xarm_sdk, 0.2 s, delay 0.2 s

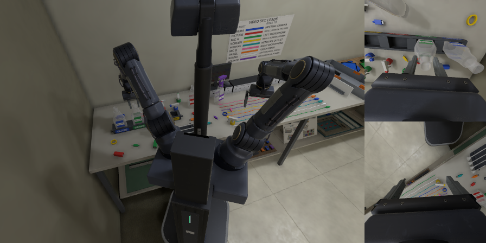R 332 -252 319, 0 0 -100, 0 100 0, 110. L 347 506 186, 2 1 -100, -50 87 0, 42. Base. Camera -536 -69 970, 70 20 -69, 24 -97 -3
right.set_servo_cartesian([331.7, -251.5, 318.7, -179.9, 0.0, 180.0])
right.set_gripper_position(850)
left.set_servo_cartesian([346.8, 505.9, 186.0, -179.9, 1.0, -150.3])
left.set_gripper_position(325)
base.move(0.0, 0.0, 0.0)

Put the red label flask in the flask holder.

right.set_servo_cartesian([331.8, -251.6, 318.7, -180.0, 0.0, 180.0])
left.set_servo_cartesian([352.9, 498.7, 226.9, -179.9, 0.9, -150.3])
left.set_gripper_position(371)
